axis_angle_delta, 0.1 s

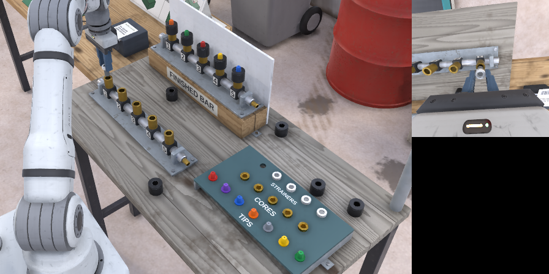R 440 530 139, -1 0 -100, -6 100 0, 23. Base. Camera -29 -668 1048, 41 59 -70, 82 -58 -1

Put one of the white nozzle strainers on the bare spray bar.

position: 0.1 0.1 -1.6; rotation: 0.79 -0.60 0.14 0.1; gripper: 0.0
base: 0.0 0.0 0.0
